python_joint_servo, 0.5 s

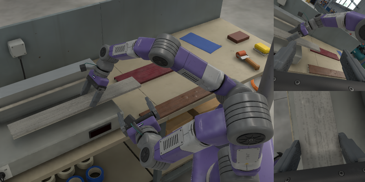R joints -21 57 -58 77 68 58 84, 628 -202 178, 37 38 -85, 70 -71 -1, 80. L joints 9 1 -1 143 92 61 53, 371 48 380, 45 -89 -7, -80 -44 41, 94. Torso joints 239. Camera 208 845 1106, 15 -77 -62, -98 -20 1
right.servo_j([-0.372, 1.002, -1.011, 1.347, 1.195, 1.012, 1.461])
right.gripper.move(0.080)
left.servo_j([0.158, 0.023, -0.016, 2.504, 1.609, 1.073, 0.926])
left.gripper.move(0.094)
torso.move(0.239)

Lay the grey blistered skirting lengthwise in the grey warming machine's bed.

right.servo_j([-0.299, 1.264, -0.964, 0.844, 1.172, 1.035, 1.817])
right.gripper.move(0.070)
left.servo_j([0.158, 0.022, -0.016, 2.505, 1.609, 1.074, 0.926])
